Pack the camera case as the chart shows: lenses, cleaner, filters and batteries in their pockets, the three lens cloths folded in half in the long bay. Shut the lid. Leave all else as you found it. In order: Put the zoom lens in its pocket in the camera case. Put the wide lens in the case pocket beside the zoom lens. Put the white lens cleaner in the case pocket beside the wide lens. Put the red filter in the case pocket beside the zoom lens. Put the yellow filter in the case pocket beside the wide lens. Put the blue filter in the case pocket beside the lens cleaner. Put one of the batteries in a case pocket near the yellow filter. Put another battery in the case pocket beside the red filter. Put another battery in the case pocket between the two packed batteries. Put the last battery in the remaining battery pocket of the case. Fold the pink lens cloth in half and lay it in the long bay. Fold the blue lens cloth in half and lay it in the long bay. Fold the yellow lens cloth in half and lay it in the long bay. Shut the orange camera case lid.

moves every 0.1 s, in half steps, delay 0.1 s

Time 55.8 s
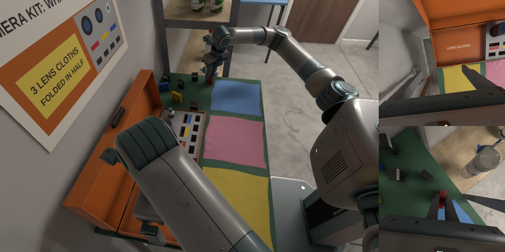C550 R527666485486597521583500556015e613619503 L489622293500600500515500599128e548574235

R502492499
R500482497
R500468497
R503454497
R503440497
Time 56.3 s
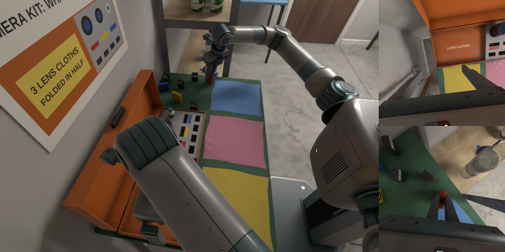C550 R527663485486597521583500556015e613618503 L489622293500600500515500599128e548574235

R503430497
R501426492501502502500
R496430483501504502500
R488440463500508500500e464462480
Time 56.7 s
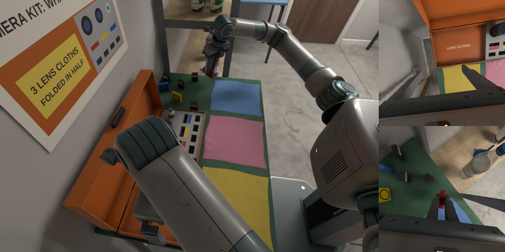C550 R527653485485597521583500556015e612615502 L489622293500600500515500599128e548574235

R482454443502512499500e453452474
R473468419502516499500e444440465
R469480401502520499500e435436457
R465488390500524500500e430428448
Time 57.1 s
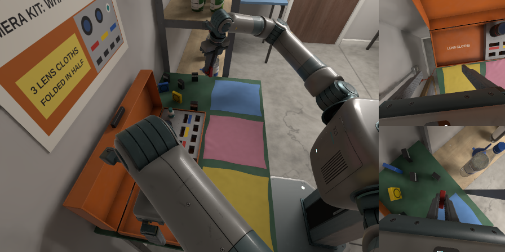C550 R523646476487597523586500550015e606608498 L489622293500600500515500599128e548574235

R463492384500524500500e426436444
R463492384500526500500e421444437
R463494381498524501500e421440430
R463494381498526501500e420448426
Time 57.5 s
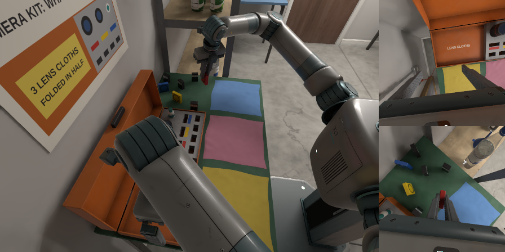C550 R517645457490597524592499538015e594597490 L489622293500600500515500599128e548574235

R463494381500524503500e420450420
R463494381500524500500
R464496382500524500500
R463496384500524500500
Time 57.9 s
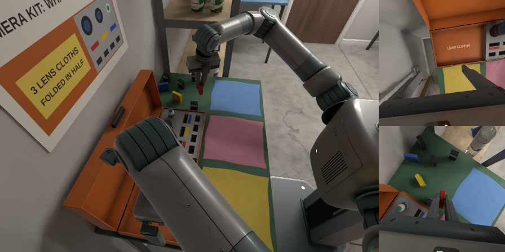C550 R511644439494596526597500525015e582589478 L489622293500600500515500599128e548574235

R463498384498522501500
R463498381498522501500e427482402
R463498381498520501500e436464392
R462498382501520502500e440464387
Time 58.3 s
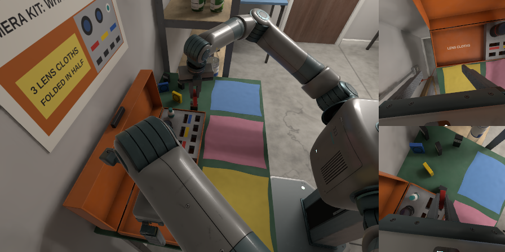C550 R505644420497597526599500512015e570586463 L489622293500600500515500599128e548574235

R462498382501520502500e441474385
R462500382500520503500e441490385
R462500382498520501500
R463500384498520501500
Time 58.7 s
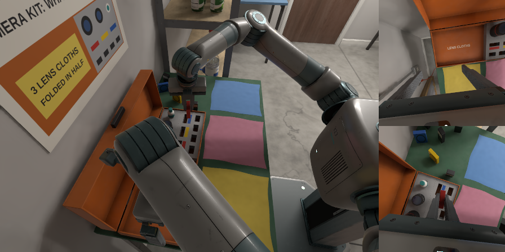C550 R498644401500596527600500501015e560581445 L489622293500600500515500599128e548573235

R463500384498520501500
R465502387501518502500
R467506395500518503500
R474512413501514502500
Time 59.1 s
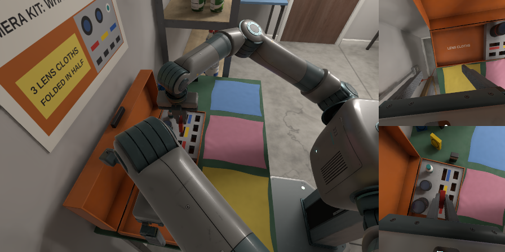C550 R492645382503596526600500490015e552582427 L489622293500600500515500599128e548574235

R481522435498512501500
R489530460
R494538479
R499540493
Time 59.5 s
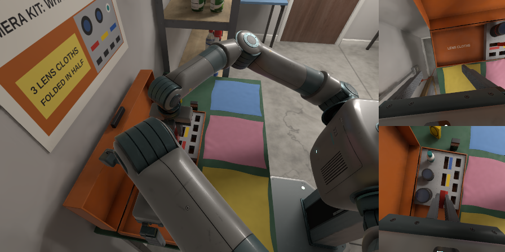C550 R489648372504596526599500484015e548585414 L489622292500600500515500599128e548574235

R502538499
R501528502
R501520502
hold
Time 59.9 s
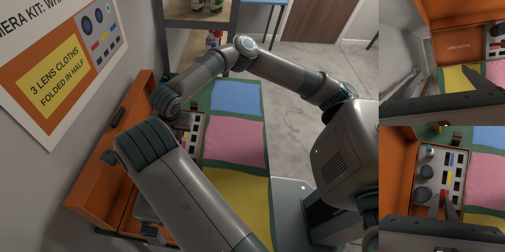C550 R488654371504597526599500484015e547588414 L489622293500600500515500599128e548574235

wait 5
R503498503
hold
hold
R504500502
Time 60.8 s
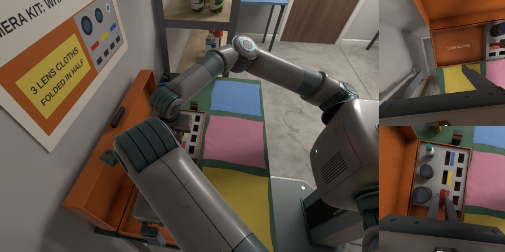C550 R488656371504597526599500484015e546589414 L489622293500600500515500599128e548574235

R505502503
R507506502
R505510503
R507512502
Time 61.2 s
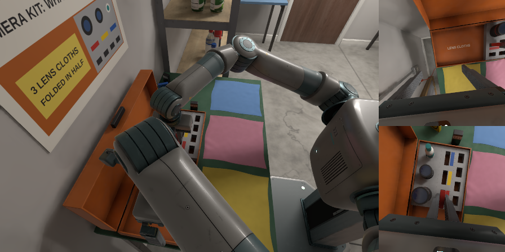C550 R489656371504597526599500484015e546589415 L489622293500600500515500599128e548574235

R505514503
R504514502
R504514502
R504512502
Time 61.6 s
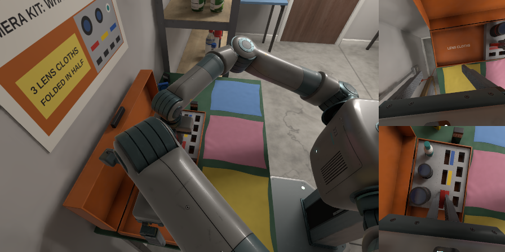C550 R489659372504597526599500484015e546590416 L489622293500600500515500599128e548574235

R504512502
R501514502
R501514502
R501514502
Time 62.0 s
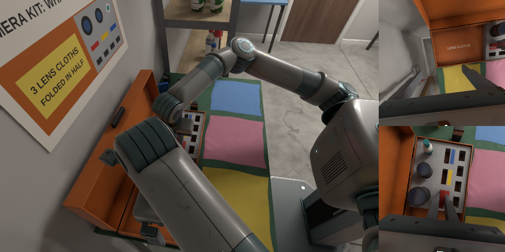C550 R489661372504597526599500484015e546591416 L489622293500600500515500599128e548574235

R503514500
R503514500
R501514502
R503512503
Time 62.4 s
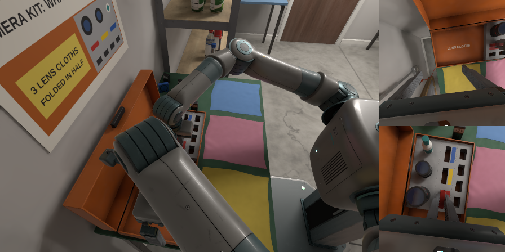C550 R489664371504597526599500484015e545593416 L489622293500600500515500599128e548574235

R503510503e497502493
R501498502e499506498
hold
hold
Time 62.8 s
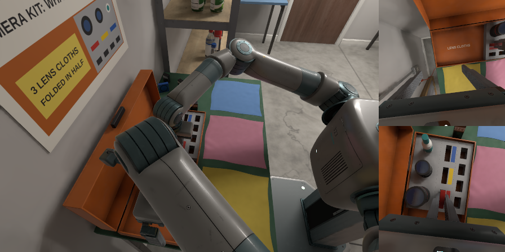C550 R489665371504597526599500484015e545593416 L489622292500600500515500599128e548573235

hold
R504498502
hold
R504498502500500500509
hold
